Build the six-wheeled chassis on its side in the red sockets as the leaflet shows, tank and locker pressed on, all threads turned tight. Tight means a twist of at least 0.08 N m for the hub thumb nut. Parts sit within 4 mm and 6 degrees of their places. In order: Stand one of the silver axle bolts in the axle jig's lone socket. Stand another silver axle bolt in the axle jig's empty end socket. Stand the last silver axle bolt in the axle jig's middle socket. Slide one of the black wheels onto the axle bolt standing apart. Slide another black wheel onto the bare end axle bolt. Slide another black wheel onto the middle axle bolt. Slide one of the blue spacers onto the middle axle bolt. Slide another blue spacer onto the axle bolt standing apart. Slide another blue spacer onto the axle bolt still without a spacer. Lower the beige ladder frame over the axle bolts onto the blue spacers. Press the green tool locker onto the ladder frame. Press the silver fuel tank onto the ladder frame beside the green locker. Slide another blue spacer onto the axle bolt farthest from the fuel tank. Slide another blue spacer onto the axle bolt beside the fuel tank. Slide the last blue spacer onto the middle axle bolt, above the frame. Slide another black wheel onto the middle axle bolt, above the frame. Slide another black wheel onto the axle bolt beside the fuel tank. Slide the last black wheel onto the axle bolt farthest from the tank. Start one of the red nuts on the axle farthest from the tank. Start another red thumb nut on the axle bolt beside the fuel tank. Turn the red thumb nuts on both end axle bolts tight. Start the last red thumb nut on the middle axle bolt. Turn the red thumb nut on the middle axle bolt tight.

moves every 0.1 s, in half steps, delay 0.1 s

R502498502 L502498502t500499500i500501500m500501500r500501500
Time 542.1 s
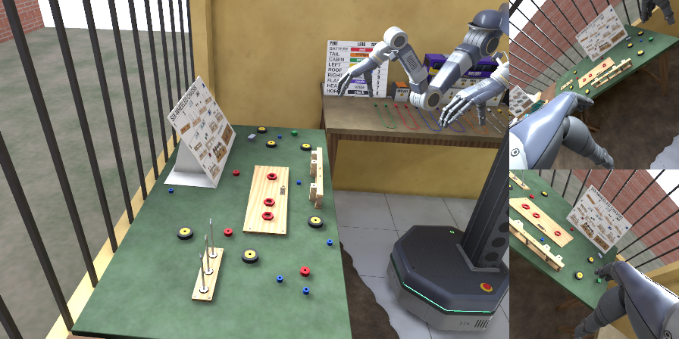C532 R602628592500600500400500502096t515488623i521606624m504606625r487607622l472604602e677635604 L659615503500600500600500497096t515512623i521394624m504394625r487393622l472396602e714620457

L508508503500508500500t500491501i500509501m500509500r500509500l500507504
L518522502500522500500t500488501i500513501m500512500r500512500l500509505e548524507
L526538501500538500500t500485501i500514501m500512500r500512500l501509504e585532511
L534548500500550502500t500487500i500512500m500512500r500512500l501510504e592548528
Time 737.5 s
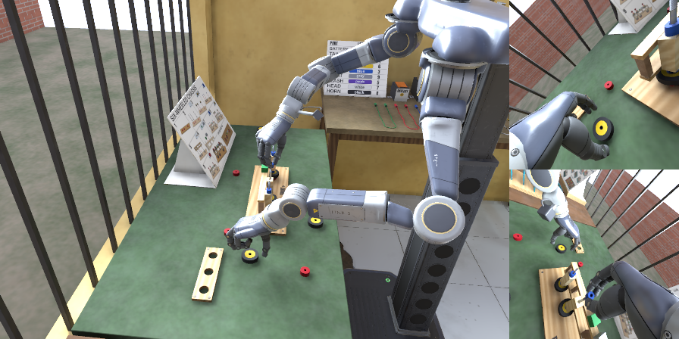C532 R518648496496600496423495437009t516533624i524557625m507556626r490541560l478540554e568605588 L502682437498600501593503464070t515496625i524412626m506411625r490460566l479461560e597620394

R502526502
R502536502
R502540502e508512497
R502536500e504508496
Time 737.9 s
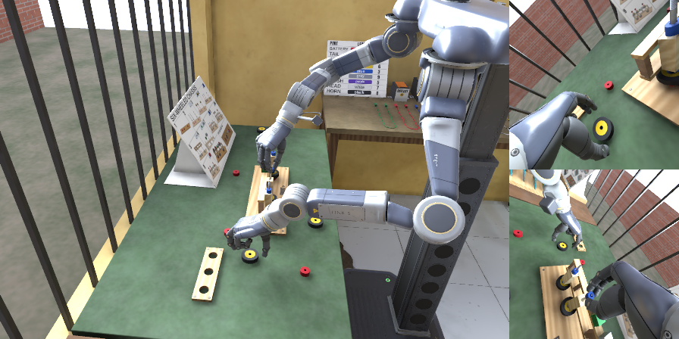C532 R518654497496600497423495437009t516533624i524557625m507556626r490541560l478540554e570607588 L502682437498600501593503464070t515496625i524412626m506411625r490460566l479461560e597620394

R502526500
R504510500500500500500
hold
hold
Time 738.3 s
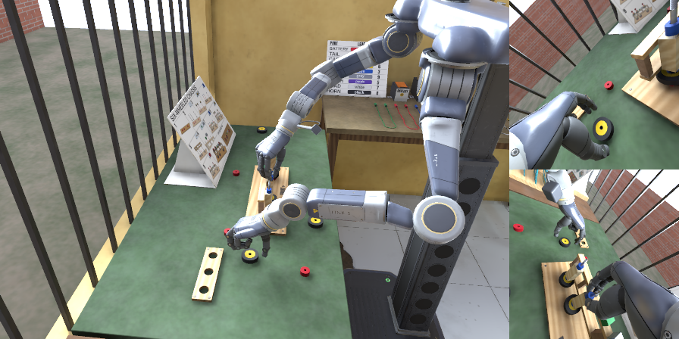C532 R518660497496600497423495437009t516533624i524557625m507556626r490541560l478540554e571609588 L502682437498600501593503464070t515496625i524412626m506411625r490460566l479461560e597620394

hold
hold
Rt500504499i500498499m500498499 L502508500t500497500i500504500m500505500
R502496500t500501500i500499500m500499500 L502518500
Rt500499500i500502500m500501500 L502522502t500497500i500504500m500505500
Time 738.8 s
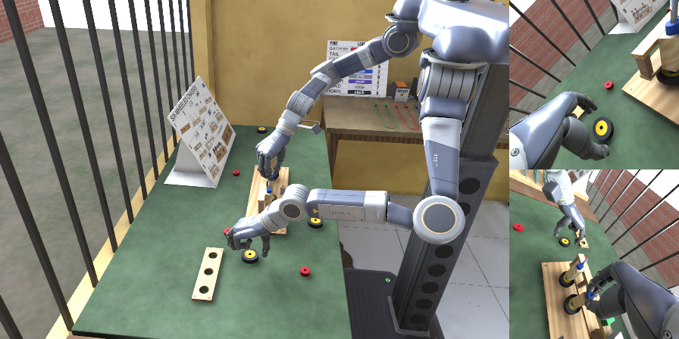C532 R518660497496600497423495437009t516532624i524557625m507556626r490541560l478540554e571609588 L502682437498600501593503464068t515495625i524412626m506412625r490460566l479461560e597620394

R502496500t500497500i500503500m500503500 L502518500t500497500i500504500m500505500
R502496502t500496500i500504500m500504500 L502510500t500497500i500504500m500505500
Rt500494500i500508500m500510500r500500501l500500501 L502504500t500497500i500505500m500505500
Rt500487500i500515500m500517499r500499503l500500502 Lt500497500i500505500m500505500
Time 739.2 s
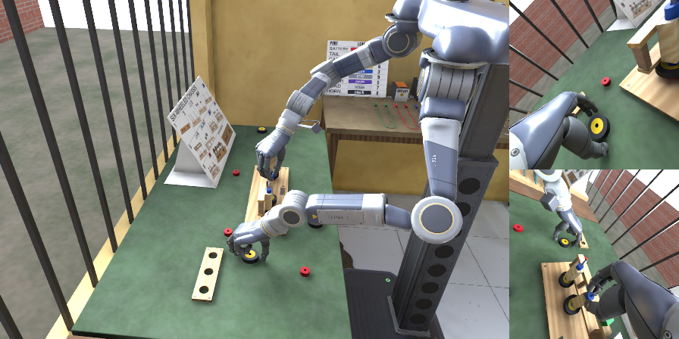C532 R518659497496600497423495437015t515529625i524560625m507559626r490541560l478540554e571609588 L502686437498600501593502464058t515492625i524418626m506419625r490460566l479461560e597621396

Rt500480500i500521500m500520499r500499505 Lt500496500i500505500m500505500
Rt500479500i500522500m500522500l500500502 Li500506500m500505500
Rt500487500 Lt500496500i500506500m500505500
Rr500500502l500500502 Lt500496500i500506500m500505500
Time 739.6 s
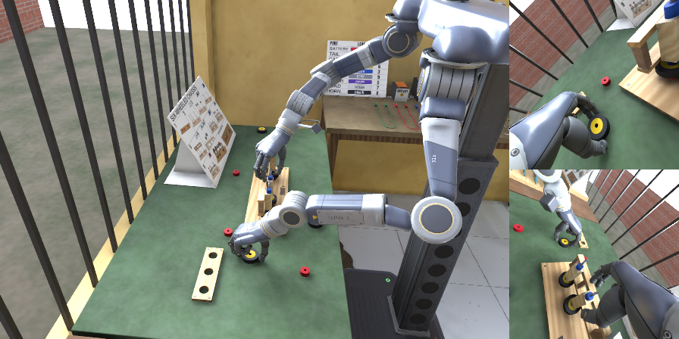C532 R518659497496600497423495437057t515510625i524582626m507582626r490540564l478540556e571609588 L502687437498600501593503464048t515488625i524424626m506425625r490460566l479461560e597621396

Lt500500499i500507500m500505500
Rl501499502 Lt500497499i499502499m500501499
Lt501491499i499503499m500501499r500500499l500500499
Lt501487499i499503499m500501499r500500497l501500497
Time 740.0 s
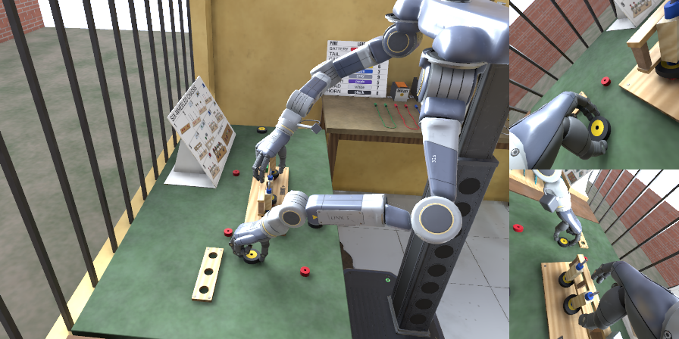C532 R518659497496600497423495437070t515504625i524589625m507589626r490540566l478540558e571609588 L502687437498600501593503464044t515488624i524430626m506430625r490460566l479461560e597621396

Lt501490499m500503499
R502496502 L502494502t500490499i499506499m500505499r500500497l501499497
R495476510 L502476502t500491499r500500497l501500497
R488454521 L502450500l500500498e497484486
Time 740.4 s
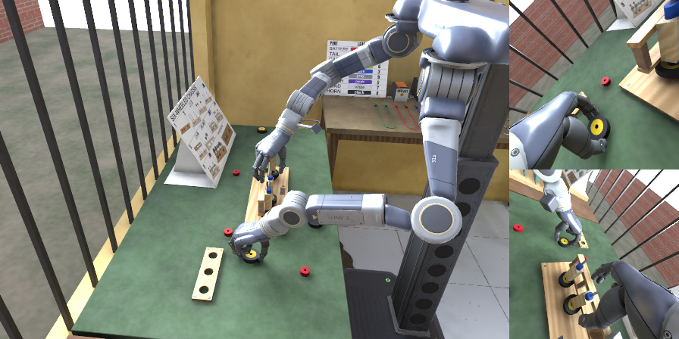C532 R518659497496600497423495437070t515504625i524589625m507589626r491540566l479539559e571609588 L502686437498600501593503464042t515485624i524428626m506428625r490460563l479461556e597621396

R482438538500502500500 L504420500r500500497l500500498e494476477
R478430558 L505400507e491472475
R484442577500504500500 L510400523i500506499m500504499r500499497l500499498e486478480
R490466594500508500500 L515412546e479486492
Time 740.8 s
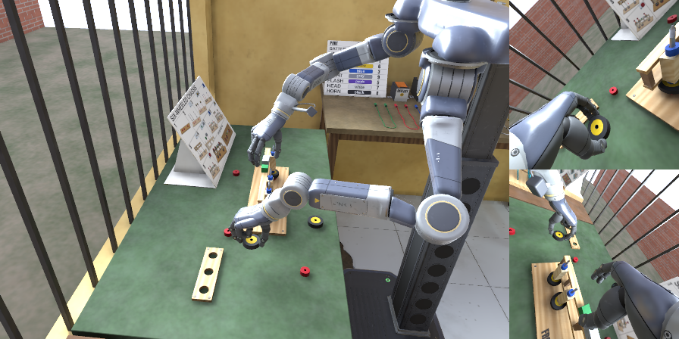C532 R513646505496600497422495438070t515504625i524589625m507589626r491540566l479539559e570601594 L502670437497600501593503464042t515486624i524428626m506429625r490460559l479460554e597617391

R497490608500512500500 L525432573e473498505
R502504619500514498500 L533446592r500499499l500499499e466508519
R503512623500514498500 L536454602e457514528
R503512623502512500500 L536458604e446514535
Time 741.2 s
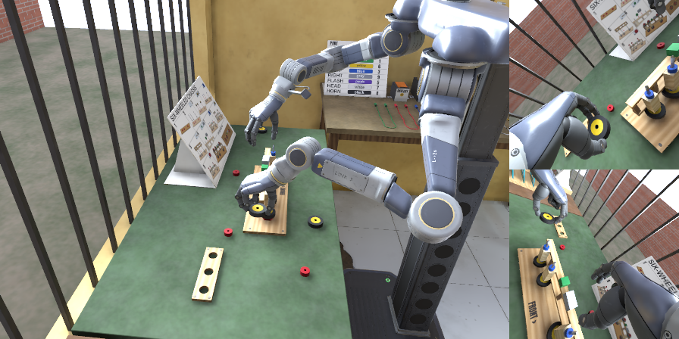C532 R512643528496600497417495445070t515504625i524589625m507589626r491540566l479539559e583598607 L507654452498600501593503464042t515486624i524429626m506429625r490459557l478459552e592616392

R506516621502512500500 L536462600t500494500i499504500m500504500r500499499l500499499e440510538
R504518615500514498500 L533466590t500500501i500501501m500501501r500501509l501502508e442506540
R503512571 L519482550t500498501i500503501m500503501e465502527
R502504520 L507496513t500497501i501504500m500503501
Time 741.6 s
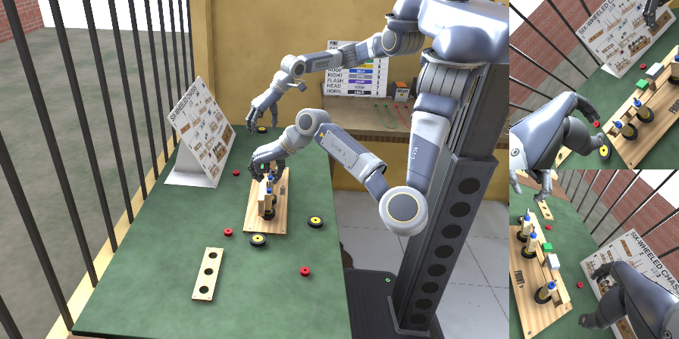C532 R513646555496600498412496453070t515504625i524589625m507589626r491540566l479539559e600598615 L514646474498600501593503464025t515475624i523436625m506434625r490459559l478459553e580618400

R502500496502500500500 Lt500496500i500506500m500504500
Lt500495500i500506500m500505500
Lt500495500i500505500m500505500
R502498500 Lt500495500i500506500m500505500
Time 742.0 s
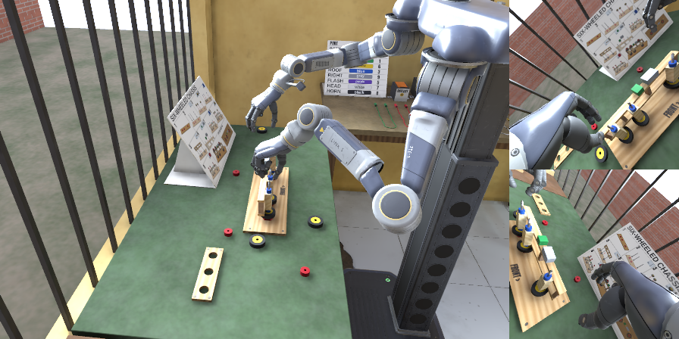C532 R513647558496600498411496454070t515504625i524589625m507589626r491540566l479539559e602597616 L515645476498600501593502464017t515472624i524441626m506439625r490460566l479461560e579618401

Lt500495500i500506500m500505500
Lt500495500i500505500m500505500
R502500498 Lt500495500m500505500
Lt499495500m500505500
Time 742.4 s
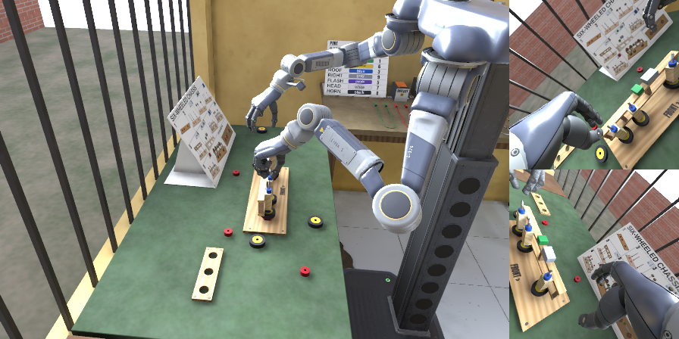C532 R513647558496600498411496454070t515504625i524589625m507589626r491540566l479539559e602597616 L515645476498600501593502464004t516466624i524448626m506445625r490460566l479461560e579618401

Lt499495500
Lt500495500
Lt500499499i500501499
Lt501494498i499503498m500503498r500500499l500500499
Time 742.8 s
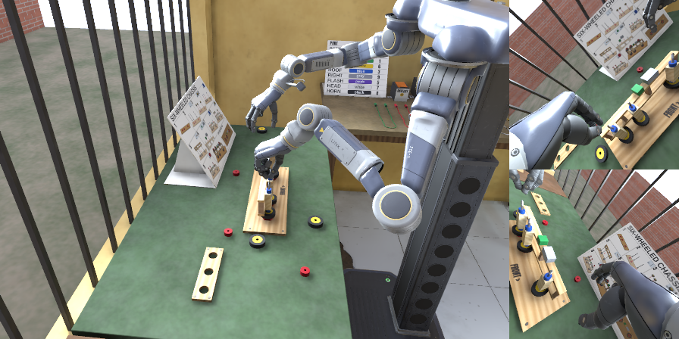C532 R513647558496600498411496454070t515504625i524589625m507589626r491540566l479539559e602597616 L515645476498600501593502464000t515460625i524449626m506449626r490460566l479461560e579618401

Lt501491497i499505498m500504497r500500497l500500497
R501500506500502500500 L501504494500498500500t501493498i499502499m500502498r500500498l500500498
R503508526500506500500 L498520484500494500500t500509501i501489502m501488502
R503518551500510500500 L493538469500490500500t500528501i502471502m501473502r500500502l500500502
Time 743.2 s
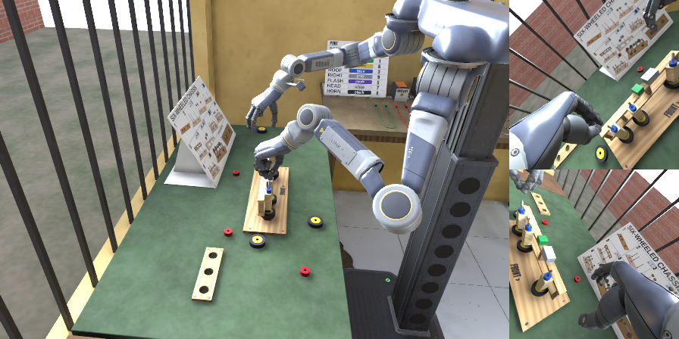C532 R513647558497600498411496455070t515504625i524589625m507589626r491540566l479539559e602597616 L515646475498600501593502465000t515458624i524450625m506450625r490460564l479461557e579619401

R504528577500516500500 L489558455500486500500t500534501i501465500m500464500
R504536597500522500500e542506504 L484574442500482502500t500528499i499478499
R505540605500524500500e538506502 L482582436500480502500t500514499i498486498m499486499
R503540607500522500500e532508499 L480582436500480500500
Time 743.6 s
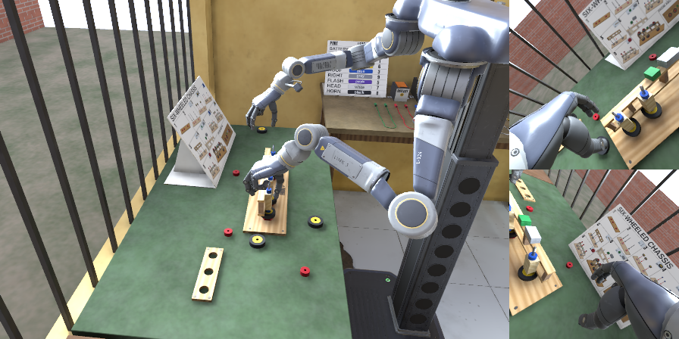C532 R513654575497600498406496466070t515504625i524589625m507589626r491540566l479539559e610599616 L512658466497600501597503475059t515490625i525417626m507415626r490460565l479461559e590623400

R503540605500522500500e524510496 L482576442500482500500
R503540607502524500500e519510496 L487568452500486500500i500499500
R503538607502524500500e511510495 L493556471500492500500
R505538607500524500500e502510496 L499538488500496502500
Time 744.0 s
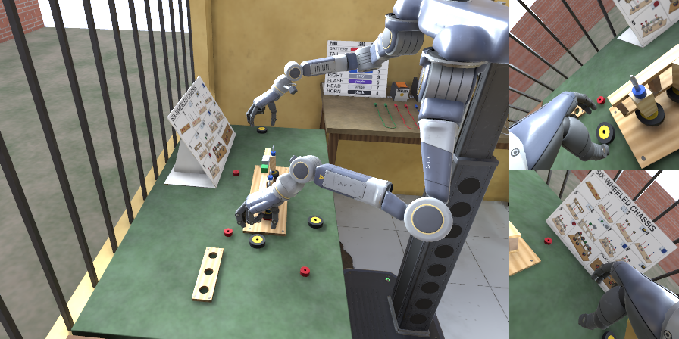C532 R513663599497600499402497483070t515504625i524589625m507589626r491540566l479539559e617601616 L507676453498600501599502488070t515495624i524411625m506411626r490460566l479461559e598626402

R505540607500524500500e494510495 L502520498
R503540603502522500500e486510495
R502536597502520500500e481510492
R504536579500518500500e477512492
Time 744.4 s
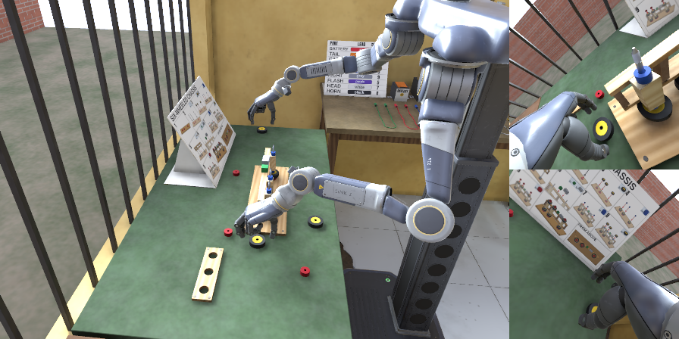C532 R514672623497600500400497501070t515504625i524589625m507589626r491540566l479539559e616604615 L507681452497600500599503490070t515495624i524411625m506411626r490460566l479461559e599627403

R503538545500512500500
R502534518 L502500498
R502518502
R500504498502500500500
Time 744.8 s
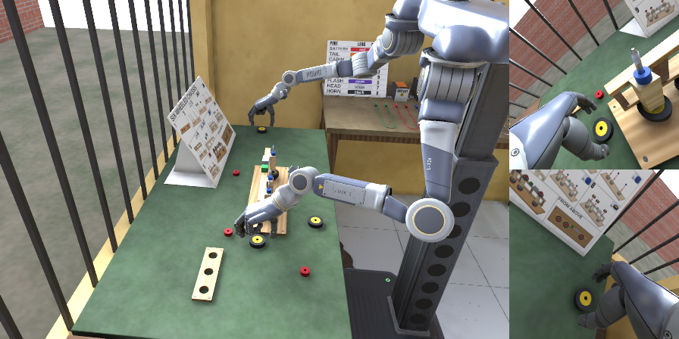C532 R514681635497600499401497510070t515504625i524589625m507589626r491540566l479539559e612607612 L507681452497600500599503490070t515495624i524411625m506411626r490460566l479461559e599627403

hold
R502498498
hold
hold
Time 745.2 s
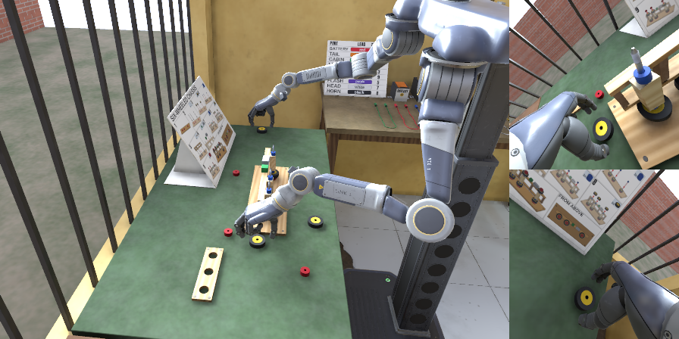C532 R514682635497600500401497510070t515504625i524589625m507589626r491540566l479539559e612607612 L507681452497600500599503490070t515495624i524411625m506411626r490460566l479461559e599627403

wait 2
L500500496
R500498496
hold
R502498498
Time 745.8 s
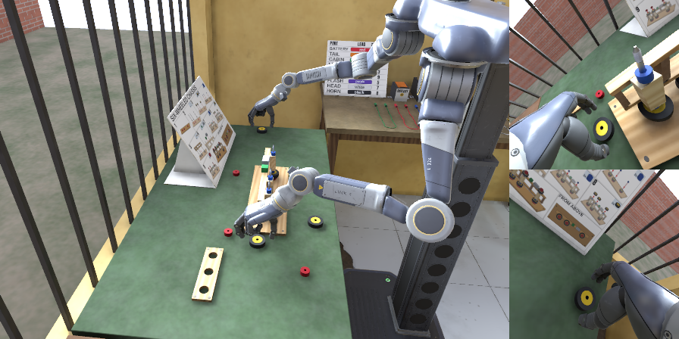C532 R514682635497600500401497510070t515504625i524589625m507589626r491540566l479539559e612607612 L507681452497600500599503490070t515495624i524411625m506411626r490460566l479461559e599627403

hold
Lt500497500i500503500m500502500
L502508498t500495500i500505500m500505500
L504516498t500495500i500505500
L504520498t500495500i500505500m500505500
L502520498t500495500i500505500m500505500
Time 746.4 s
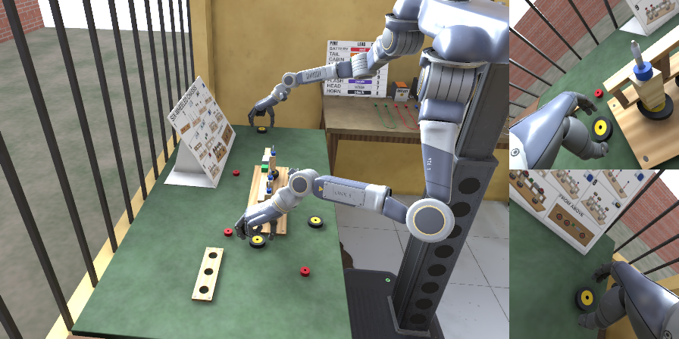C532 R514682635497600500401497510070t515504625i524589625m507589626r491540566l479539559e612607612 L507683452497600500599503490061t515491624i524415625m506415626r490460566l479461559e600627403

L502514498t500496500i500505500m500505500
L502506498t500496500i500505500m500505500
Lt500496500i500505500m500505500
L500500500t500496500i500505500m500505500
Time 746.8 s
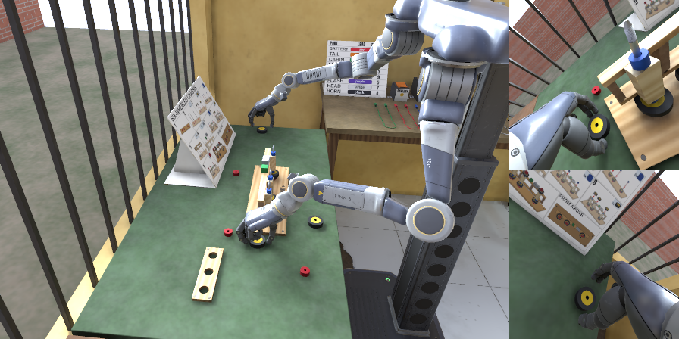C532 R514682635497600500401497510070t515504625i524589625m507589626r491540566l479539559e612607612 L507687451497600500599503490050t515486624i524421625m506421626r490460566l479461559e600628404

Lt500496500i500505500m500505500
Lt500501500i500499500m500506500
Lt500499500i500501500m500501500
Lt500494500i500503500m500502499r500500499l500500499
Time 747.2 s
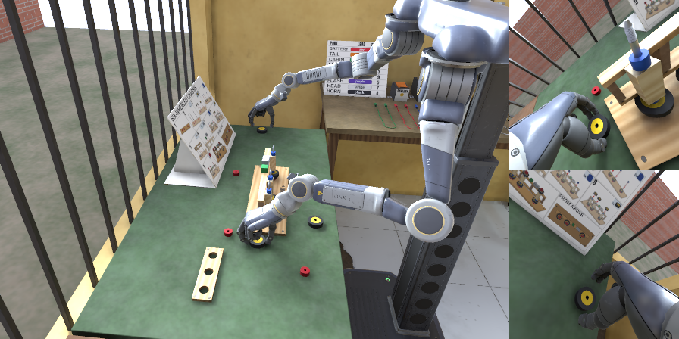C532 R514682635497600500401497510070t515504625i524589625m507589626r491540566l479539559e612607612 L507687452497600500599503490045t515485625i524425625m506427626r490460566l479461559e600628404

Lt500489498i500505499m500503498r500500497l501500497
Lt500490499
Lt501490499i499505499m500505499r500500497l501499497
Lr500500497
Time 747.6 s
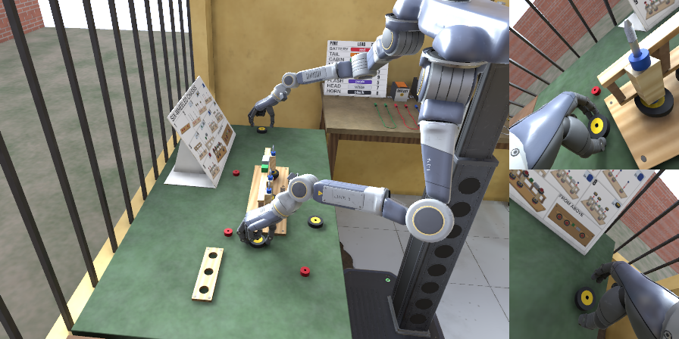C532 R514682635497600500401497510070t515504625i524589625m507589626r491540566l479539559e612607612 L507687452497600500599503490042t515483624i524425625m506426625r490460563l479461557e600628404

L502498498l500500498
L502478498r500500497l500500498e493492489
L502452498e488486483
L504420502r500499497l500499498
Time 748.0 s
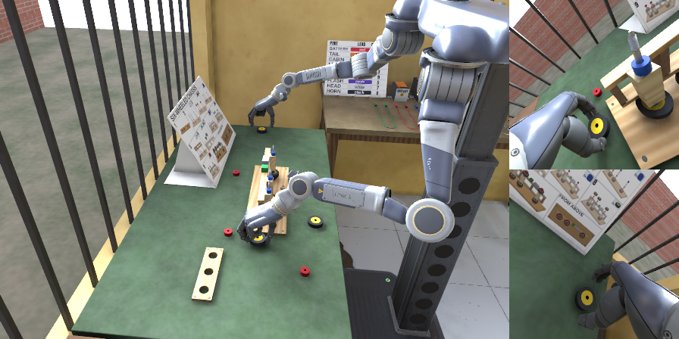C532 R514682635497600500401497510070t515504625i524589625m507589626r491540566l479539559e612607612 L507683452497600500599503490042t515483625i524426625m506427625r491460559l479460554e600628403

L503394506
L506388521
L512394541r499499499l500499499e448484499
L518404564e431486511
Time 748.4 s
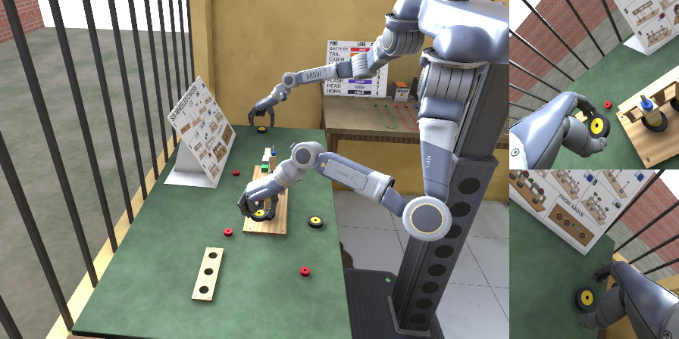C532 R514681635497600500401497510070t515504625i524589625m507589626r491540566l479539559e612607612 L508661455497600500599503490042t515483625i524426625m506427625r491459557l479459552e595624400

L520416580e419488526
L523436593r500499499l500500499e415492544
L526456601e416492556
L527480607e423494566
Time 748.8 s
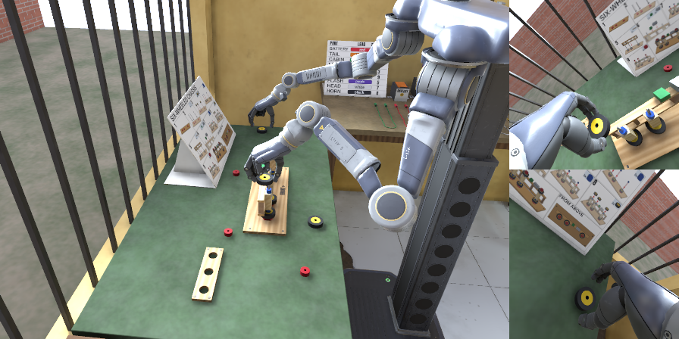C532 R514682635497600500401497510070t515504625i524589625m507589626r491540566l479539559e612607612 L512644474497600500599503490042t515483625i524426625m506427625r490458556l478458551e579622405

L527500607500500500500e434498574
L522518583e462502560
L513528548
L508524519
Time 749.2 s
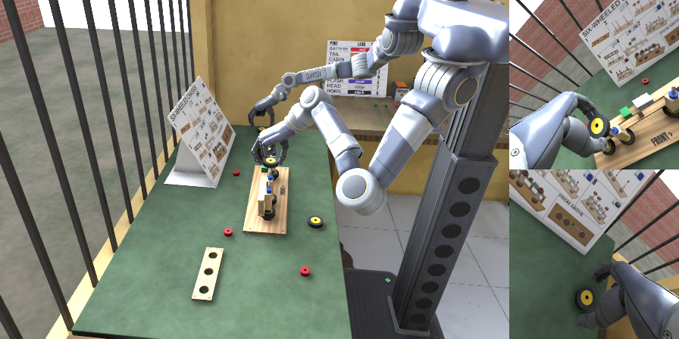C532 R514682635497600500401497510070t515504625i524589625m507589626r491540566l479539559e612607612 L517645495497600500599503490042t515483625i524426625m506427625r490458556l478458551e565621419

L504512502
hold
hold
hold
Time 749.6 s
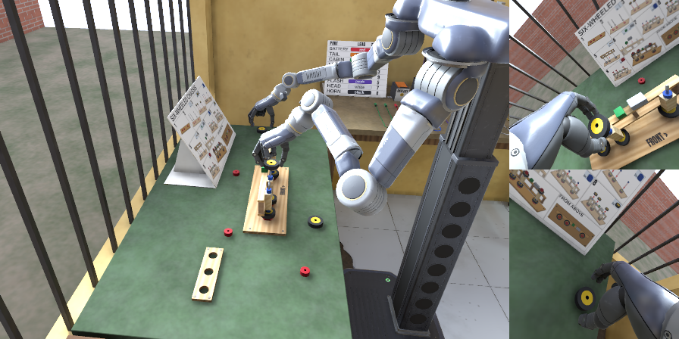C532 R514681635497600500401497510070t515504625i524589625m507589626r491540566l479539559e612607612 L517648496497600500599503490042t515483625i524426625m506427625r490458556l478458551e566622421

L500500498
L500504496
L501516494
L502528496
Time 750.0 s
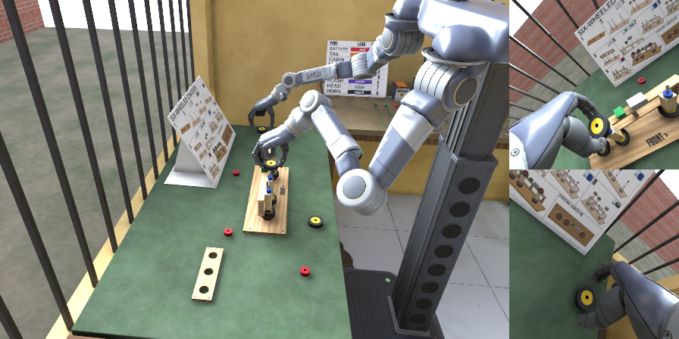C532 R514682635497600500401497510070t515504625i524589625m507589626r491540566l479539559e612607612 L517649496497600500599503490042t515483625i524426625m506427625r490458556l478458551e566623421

L502536498
L502536498
L502522498
hold
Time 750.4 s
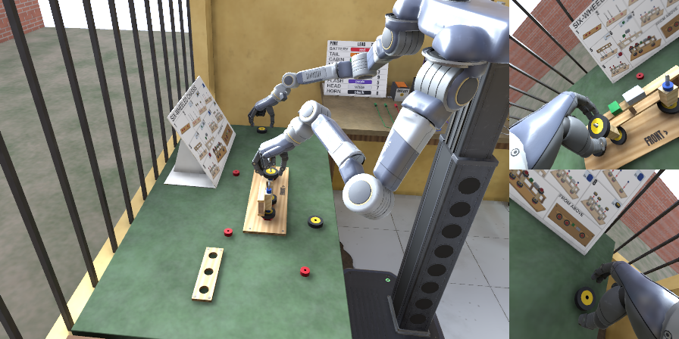C532 R514682635497600500401497510070t515504625i524589625m507589626r491540566l479539559e612607612 L517657496497600500599503490042t515483625i524426625m506427625r490458556l478458551e570625421

hold
hold
hold
R500508498t500503499i500495500m500495499 Lt500495500i500503500m500502500
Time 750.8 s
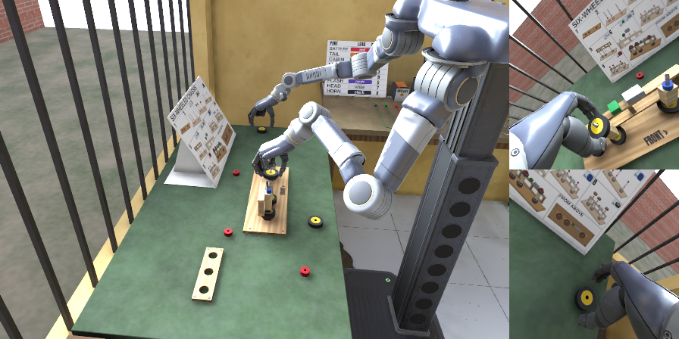C532 R514682635497600500401497510070t515504625i524589625m507589626r491540566l479539559e612607612 L517657496497600500599503490042t515483625i524426625m506427625r490458556l478458551e571625421

R502518498 L502496498t500499500i500501500m500501500
R502520496t500503500i500495500m500495500 Lt500501500i500498500m500499500e490494497
R502518496t500505500i500495500m500495500 L500496498t500503500i500497500m500497500
R500510498t500505500i500495500m500495500 Lt500504500i500496500m500496500
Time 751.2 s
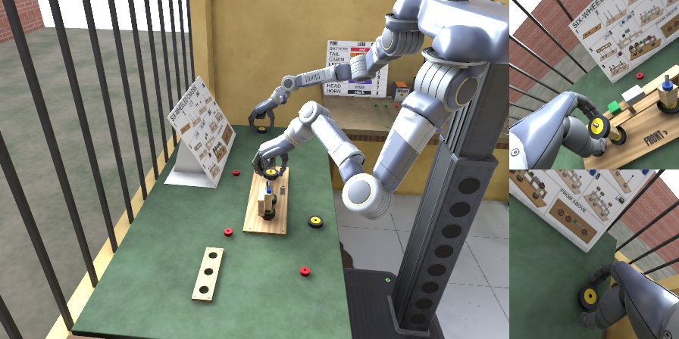C532 R514686635497600500401497510061t516508624i524584625m507584625r491540566l479539559e611609611 L517656496497600500599503490045t515485625i524424625m506426626r490458556l478458551e570625420

Rt499505500i500495500m500495500 L502496496t500507500i500492500m500491500r500501502l500501501
R502498498t499505500i500495500m500495500 Lt500509500i500489500m500487500r500503503l501503503
Rt500504500i500495500m500495500 Li500491500r500501506l501502505
Rt500504500i500495500m500495500 L502500498r500501504
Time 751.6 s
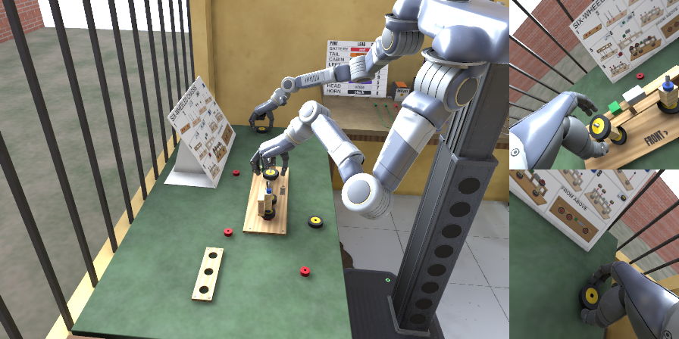C532 R514687635497600500401497510048t515514624i524577625m507577625r491540566l479539559e611610610 L517656496497600500599503490064t515493625i524414625m506414626r490460558l478461553e569625420

Rt500504500i500495500m500495500 Lr500500503l500500502
Rt500499500i500498500m499500500 Lr500500502l500500502
Rt500504500i499499500m500499500 Lr500500502
Rt501509499i499497499m500497499r500500497l500500498 Lr500500502
Rt501510499 Lr500500502l501500502
Rt501510499i500495499m500495499r500500497l501500497 Lr500500502
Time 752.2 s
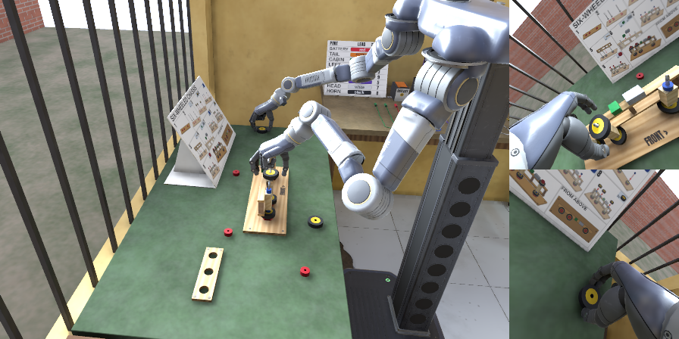C532 R514687635497600500401497510044t515516624i524574625m506574625r491540565l479539559e611610610 L517656496497600500599503490070t515496625i524411625m506411626r490460564l478461557e569625420

Rr500500497 Lr500500502l500500502
R502494496l501500498 L502496496l500500501
R501478492r499500497l500500498 L509482493500508500500
R502462480 L519466488500520500500
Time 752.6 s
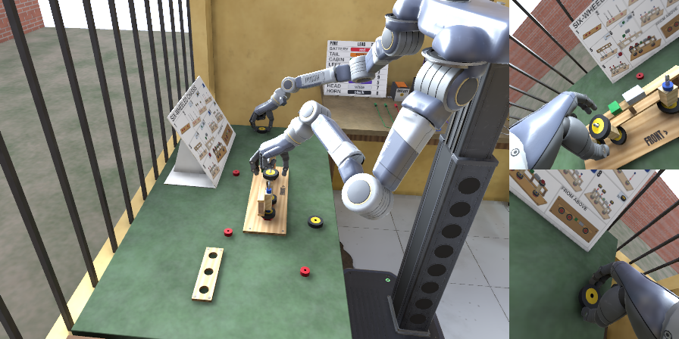C532 R514686634497600500401497510043t515516624i524574625m506574625r491540561l480540555e611610610 L517656496497600500599503490070t515496625i524411625m506411626r490460566l479461559e569625420

R508456446r500500497l500500498e526478517 L536454478500540500500
R509456410 L550448467500556500500
R509454392r500501498l500501498 L556450462500564500500e527462416
R509456388 L556460464500566498500e527452416
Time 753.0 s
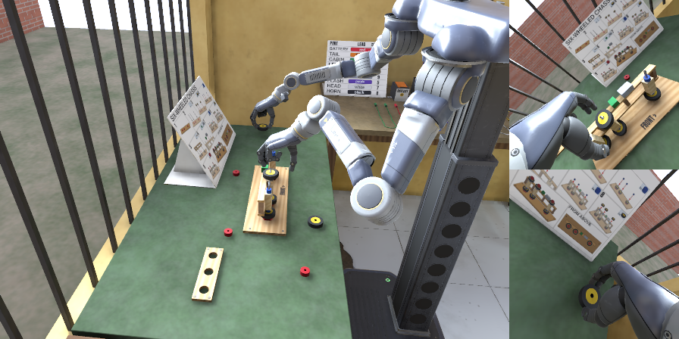C532 R515678624497600500401497510043t515516624i524574625m506574625r490540558l479540553e617606613 L524647492497600501592503462070t515496625i524411625m506411626r490460566l479461560e573621410

R509458390 L552480467500566498500e532450421
R509458390r500501499l500501499 L549504471500566498500
R509458390 L545528472500566498500
R509456392 L541548472502568498500
